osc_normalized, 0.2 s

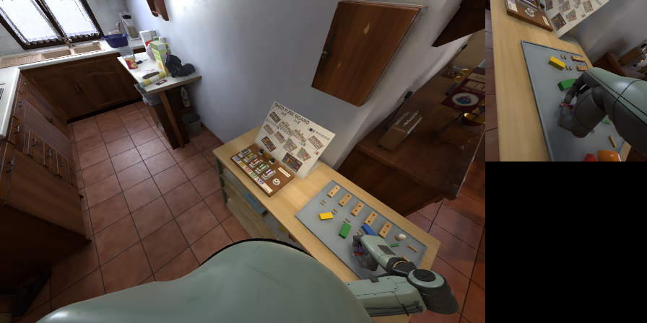R 384 -371 872, 0 -1 -100, 98 19 -1, 0, tips 23 41 129, 25 66 131, 8 54 76, -14 52 67. Base. Camera 104 25 1614, 62 21 -76, 32 -95 0

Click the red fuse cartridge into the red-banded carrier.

[0.164, 0.248, 0.020, 0.005, -0.005, 0.072, 1.00, 0.000, 0.000, 0.000, 0.000, 0.000, 0.000, 0.000, 0.000, 0.000, 0.000, 0.000, 0.000, 0.000, 0.000, 0.000]
